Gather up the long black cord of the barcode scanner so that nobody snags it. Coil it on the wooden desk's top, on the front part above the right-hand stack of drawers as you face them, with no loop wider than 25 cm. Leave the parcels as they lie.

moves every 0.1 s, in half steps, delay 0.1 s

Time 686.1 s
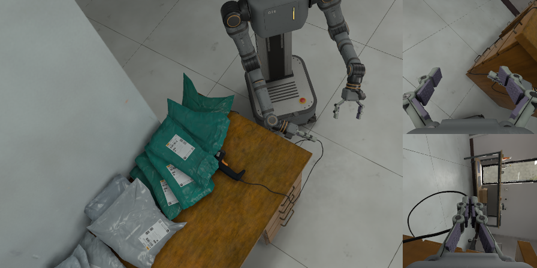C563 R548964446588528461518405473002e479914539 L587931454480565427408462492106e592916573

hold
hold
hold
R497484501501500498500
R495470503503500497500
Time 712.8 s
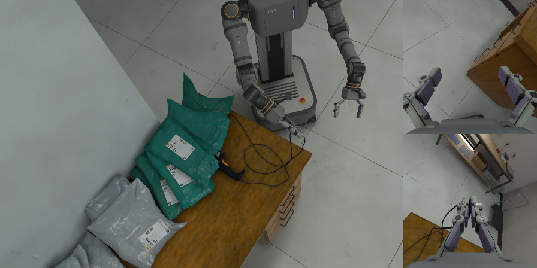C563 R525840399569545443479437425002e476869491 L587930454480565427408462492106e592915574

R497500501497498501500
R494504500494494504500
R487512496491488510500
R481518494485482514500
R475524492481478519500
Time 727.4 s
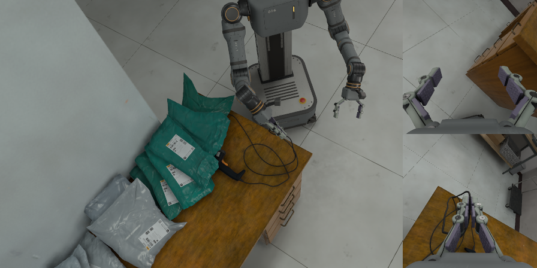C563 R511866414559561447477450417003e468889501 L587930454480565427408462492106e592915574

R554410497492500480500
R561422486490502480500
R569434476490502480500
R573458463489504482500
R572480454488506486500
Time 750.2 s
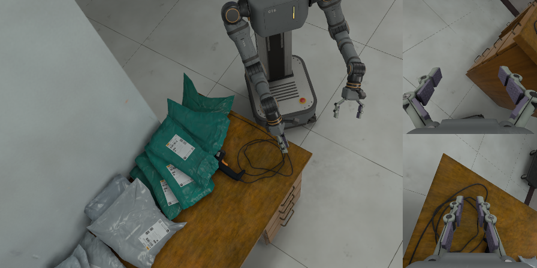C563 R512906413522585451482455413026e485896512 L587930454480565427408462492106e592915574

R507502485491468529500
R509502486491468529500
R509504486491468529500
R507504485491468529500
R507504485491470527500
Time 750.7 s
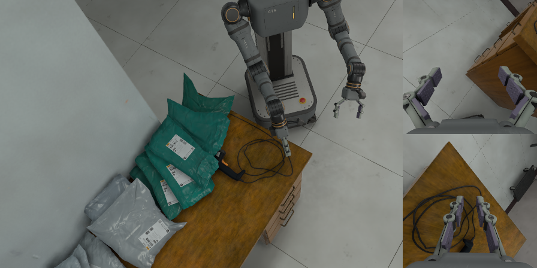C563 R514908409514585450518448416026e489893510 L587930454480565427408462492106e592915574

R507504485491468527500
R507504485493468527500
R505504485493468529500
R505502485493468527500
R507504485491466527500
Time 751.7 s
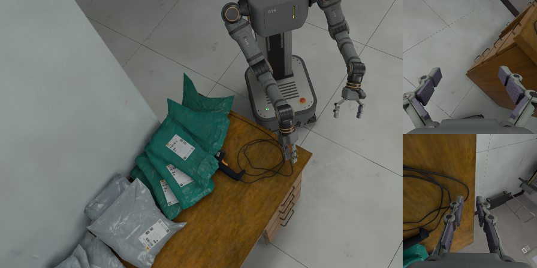C563 R517911402506583445572458445026e492888508 L587930454480565427408462492106e592915574

R502532473493488515500
R501530477493494508500
R501524485
R500512494
hold
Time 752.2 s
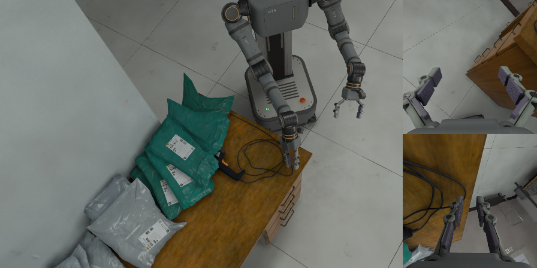C563 R518918396503581442581464454026e492886506 L587930454480565427408462492106e592915574

hold
hold
R496502499
R496506494
R491514489
R489522482
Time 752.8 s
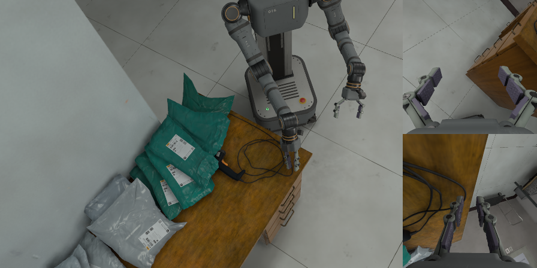C563 R518920394503581441581464454026e491885505 L587930454480565427408462492106e592915574

R486528479
R485528480
R488520486
R492512493
R495502496
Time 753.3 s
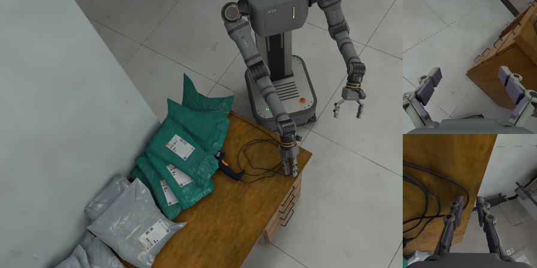C563 R516925390503581442581464454026e489882501 L587930454480565427408462492106e592915574

hold
hold
hold
R499498504500500500474
hold
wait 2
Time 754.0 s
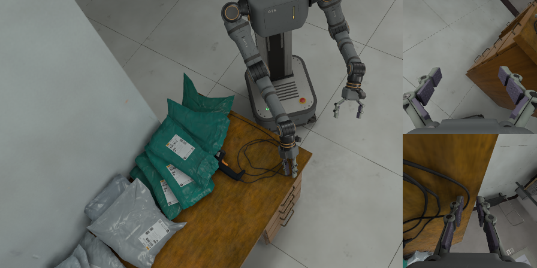C563 R516926390503581441581464454021e489882501 L587930454480565427408462492106e592915574

hold
hold
hold
R497500501
R497502501
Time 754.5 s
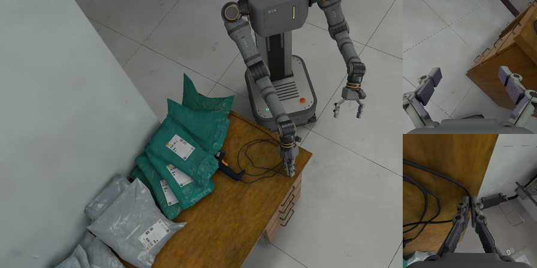C563 R516926390503581441581464454003e489882501 L587930454480565427408462492106e592915574

R497504501
R499504504
hold
hold
hold
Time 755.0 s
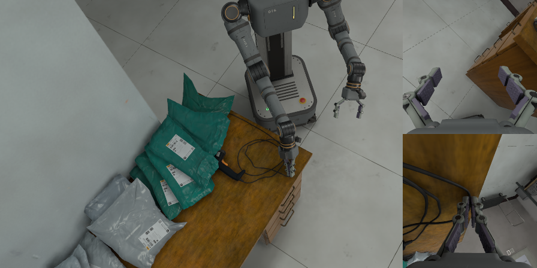C563 R516927390503581441581464454003e489882501 L587930454480565427408462492106e592915574

R496496501
R489492501502502501500
R477488499504504501500
R469484498506506502500
R459484497510508503500
R453486495510508503500
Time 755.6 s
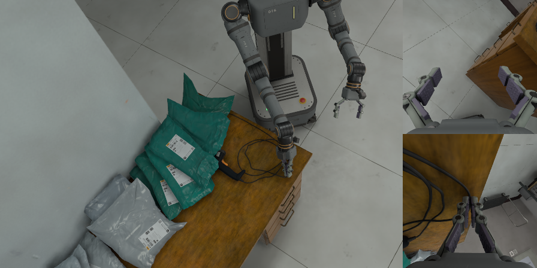C563 R512925389500582443580466451002e488881500 L587930454480565427408462492106e592915574

R451494496511508504500
R457500496510508503500
R466502500
R479502501504504501500
R489500503
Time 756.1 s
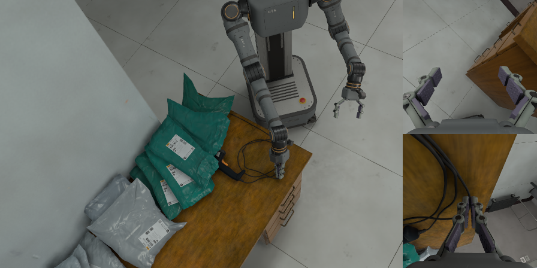C563 R503925388495586450578471444002e484875495 L587930454480565427408462492106e592915574

hold
hold
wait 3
R498498506
hold
hold
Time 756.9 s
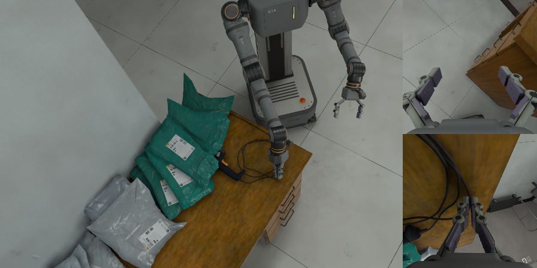C563 R502925388495587450578472444002e484875495 L587930454480565427408462492106e592915574

hold
R499496504500500500513
hold
hold
hold
hold
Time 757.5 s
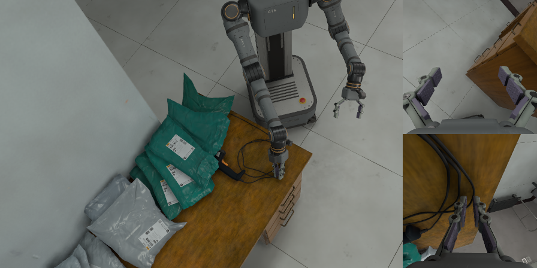C563 R502925388495587450578472444015e484875495 L587930454480565427408462492106e592915574

R499494504
R499488504
R498476506
R499466508
R499454510
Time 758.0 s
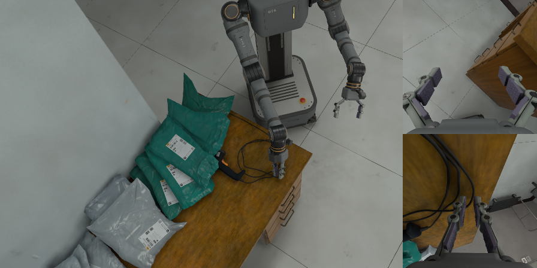C563 R502923388495587450578472444016e484875495 L587930454480565427408462492106e592915574

R500450513
R500450513
R501456511
R499466508
R498476506
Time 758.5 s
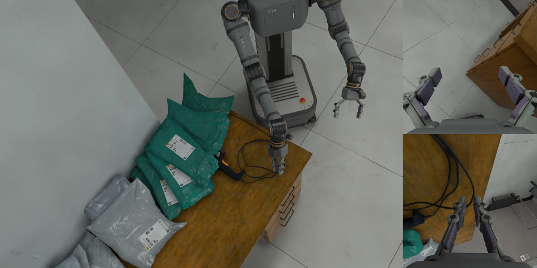C563 R502912390495586450578472444016e485877496 L587930454480565427408462492106e592915574

hold
hold
hold
hold
R499494508499500497540
R500488513499498497540
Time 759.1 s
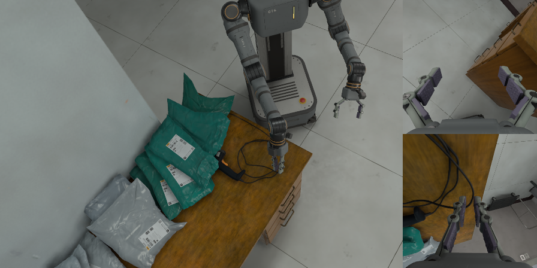C563 R502911390495587450578472444016e485877496 L587930454480565427408462492106e592915574

R502480526497496497540
R502470539496494494540
R502458558494492494540
R500448571492492491540
R502440585491490489540
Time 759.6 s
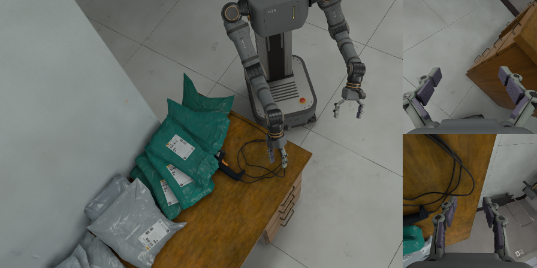C563 R503905398501585447579467448059e485885501 L587930454479565427408462492106e592915574

R502436591491488489540
R502432595491486489500
R502432597491486489500
R500436590492486487500
R501444580494488487500
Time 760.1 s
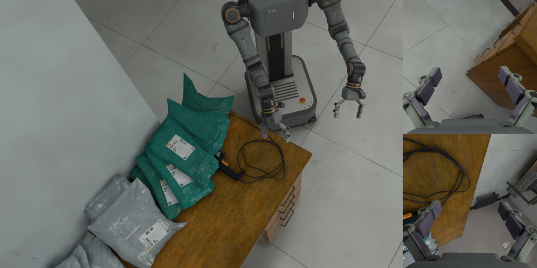C563 R503889421515579440580455460106e487898514 L587930454479565427408462492106e592915574

R499458561496490492500
R500472540497494495500
R499486521
hold
hold
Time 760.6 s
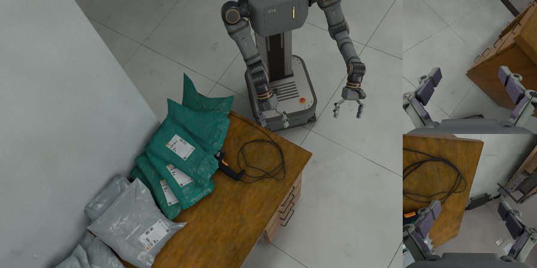C563 R503883429521576439579450465106e487900517 L587930454480565427408462492106e592915574

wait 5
R500498500
hold
hold
hold
R494506498501502498460
R490516492499504497460
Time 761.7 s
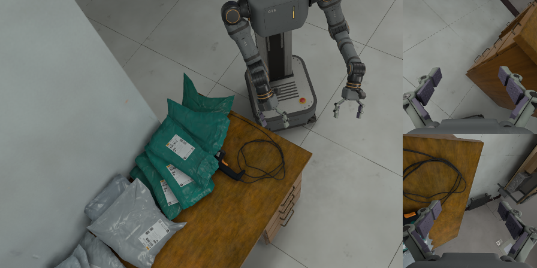C563 R503883429521577439579450465106e487900517 L587930454480565427408462492106e592915574

R481536481497508495460
R475552473498512493500
R469564465496516492460
R468568464497518491460
R466572462496518492460
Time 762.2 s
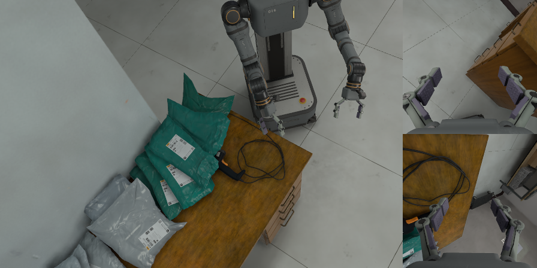C563 R499892424520575437575447460077e481903519 L587930454480565427408462492106e592915574

R466572462496516492460
R466572462496514492460
R466572463496512492500
R468572464498512493500
R471574467497510495500
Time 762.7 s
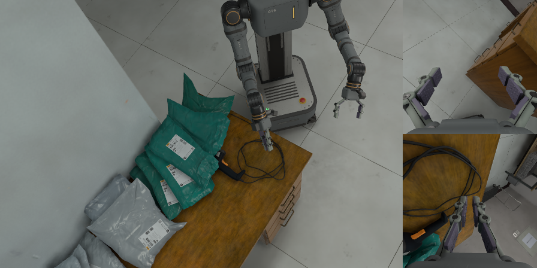C563 R492908415516573434566442452004e472907522 L587930454480565427408462492106e592915574

R478572476
R484568484498504499500
R492552485498502499500
R499538479
R502518467
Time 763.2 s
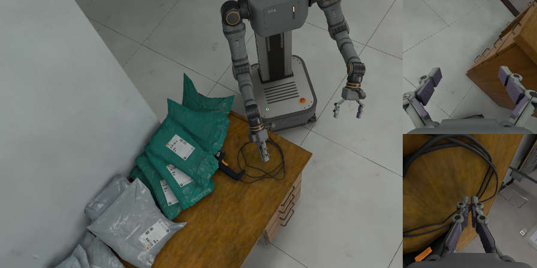C563 R488925408515572432562440450004e467908523 L587930454480565427408462492106e592915574

R505508459
R507500454
R505500451
R506500449
R507500447
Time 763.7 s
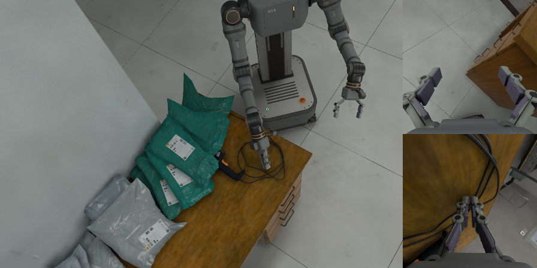C563 R489927400515572432562440450004e469904517 L587930454480565427408462492106e592915574

R507500447
R506500449
R506500449
R505498451
R504496461
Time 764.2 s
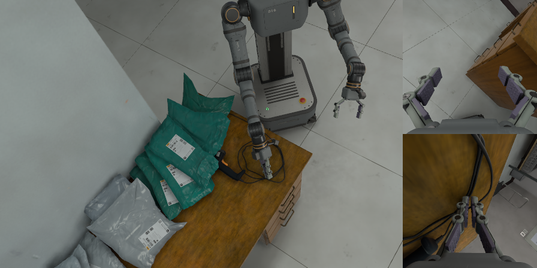C563 R490927388515572432562440450004e470895506 L587930454480565427408462492106e592915574

R503492478
R501476503
R500458527
R501438549
R503428560
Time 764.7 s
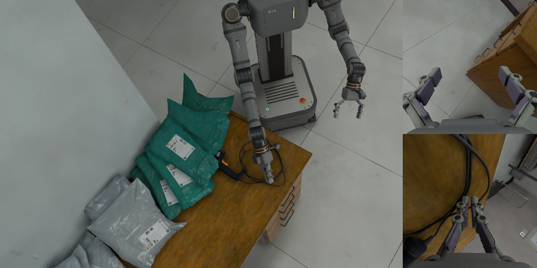C563 R491922385515572432562440450004e471893505 L587930454480565427408462492106e592915574

R508424566
R510428564
R510444554
R505460537
R501478521
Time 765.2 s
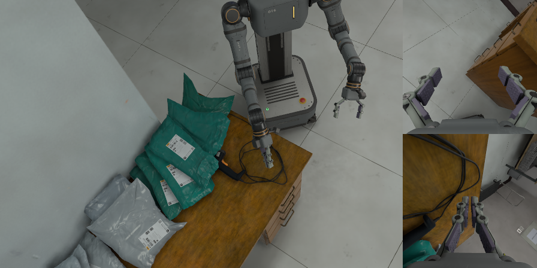C563 R493908397515571432562439450004e472899510 L587930454480565427408462492106e592915574

hold
hold
hold
R493500508
R485504520501502498500
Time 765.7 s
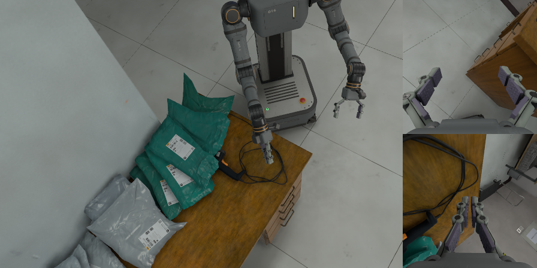C563 R493906400515572432562440450004e472899511 L587930454480565427408462492106e592915574

R471510537
R459514554503504497500
R450516563
R447518571503504497500
R447520573503504497500
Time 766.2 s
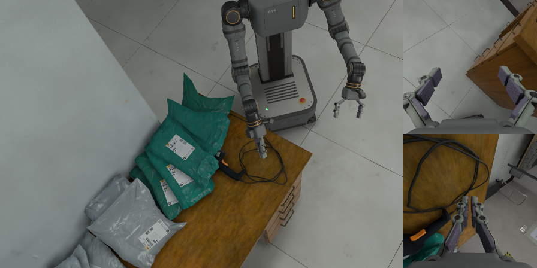C563 R484909411515572433560439448004e464906520 L587930454479565427408462492106e592915574

R447522573503504497500
R445520570505504497500
R445520570504504499500
R450518568510506503500
R455518565516508508500
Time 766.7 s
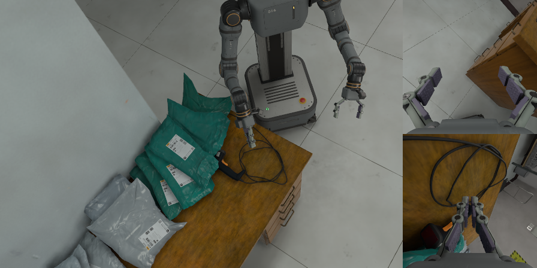C563 R473914425514574434557440444004e450910531 L587930454479565427408462492106e592915574

R460514558525510514500
R462514553530514518500
R469512544527516521500
R476514536518520523500
R486518525505520523500
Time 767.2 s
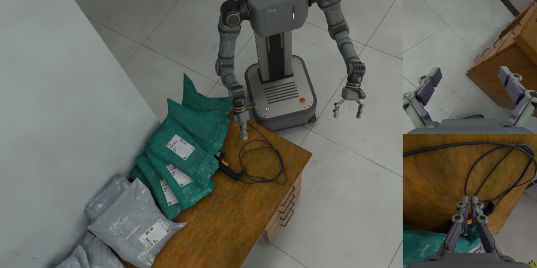C563 R465917437499585447557457430004e445910534 L587930454480565427408462492106e592915573

R495524515492522525500
R499524508484520524500
R501522509477518524500
R499520508470512520500
R498520508466508514500
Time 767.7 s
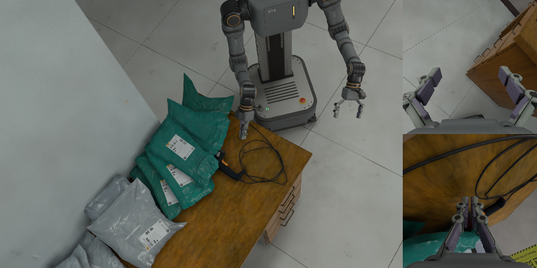C563 R464923440475576440553459426004e466916545 L587930454480565427408462492106e592915573

R501520504468502508500
R504518501478500503500
R511514491496496499500
R517510480513494494500
R523504470523490487500
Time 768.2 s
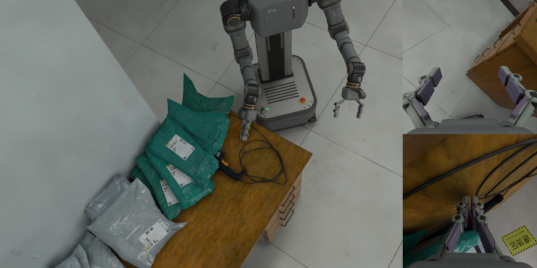C563 R465927439473567431555452432004e470917555 L587930454480565427408462492106e592915573

R526502466527486482500
R527500463521480475500
R528500461511476472500
R527500463501474471500
R525498468494476473500
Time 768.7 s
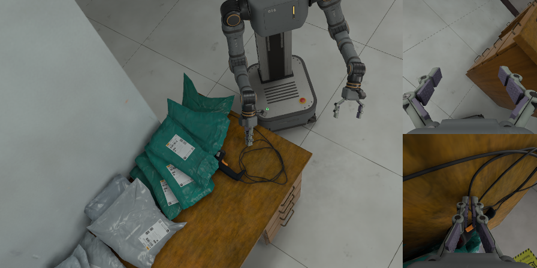C563 R471927430496579439557452433004e459914538 L587930454480565427408462492106e592915573

R514492482494484479500
R501480496
R489458513501498496500
R486438525502500501500
R495422522499498497500
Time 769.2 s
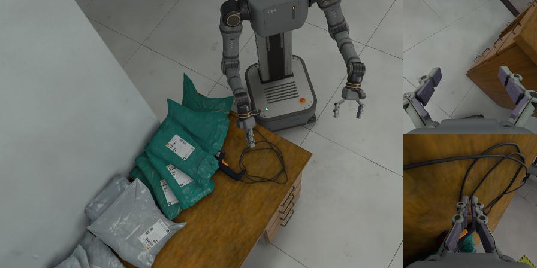C563 R472922429508578438556446438004e452913536 L587930454480565427408462492106e592915573

R508418515492496493500
R515430505490494491500
R514450502492494491500
R510472501496496494500
hold
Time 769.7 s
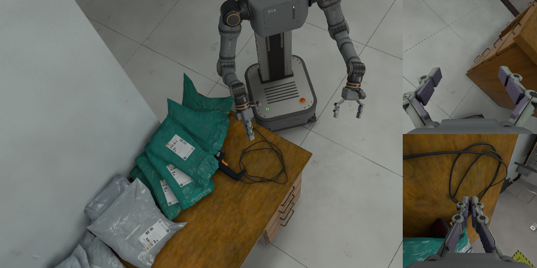C563 R474908431514575435555440443004e447910533 L587930454480565427408462492106e592915573

hold
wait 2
R506490502498498499540
R516480503497498501540
R532462506497496501540
R548444507499494502540
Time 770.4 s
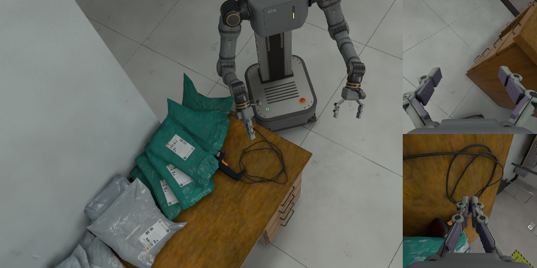C563 R475906431515574434556439444006e448911533 L587930454480565427408462492106e592915573

R562428510499490504540
R570416512497490503540
R569418514497490503540
R561426514497490501540
R545444511499492502537
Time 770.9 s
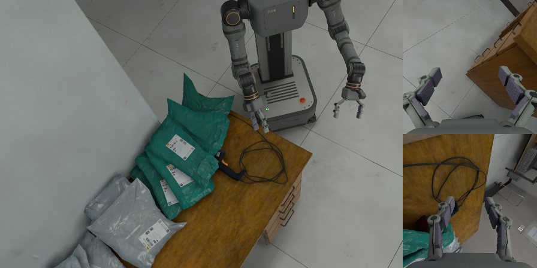C563 R488891433517573434561439449069e469909525 L587930454480565427408462492106e592915573

R529462507
R515480505500498500500
hold
hold
hold
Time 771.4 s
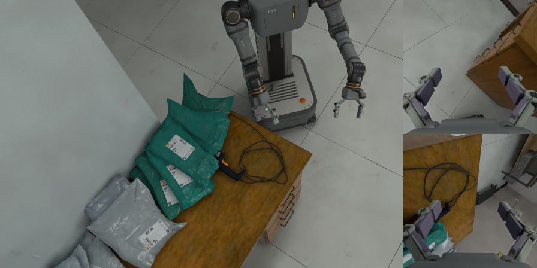C563 R495883435519573435563440451106e481905522 L587930454480565427408462492106e592915574

hold
hold
hold
hold
hold
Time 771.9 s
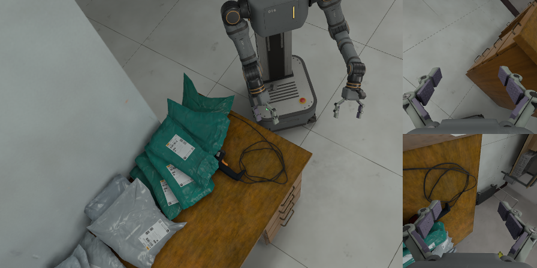C563 R495883435519573434563440451106e481905522 L587930454480565427408462492106e592915574

hold
hold
hold
hold
hold
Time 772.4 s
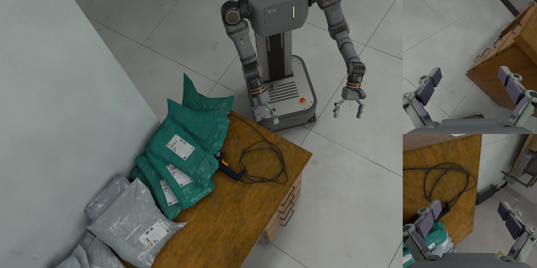C563 R495883435519573434563440451106e481905522 L587930454480565427408462492106e592915574

done
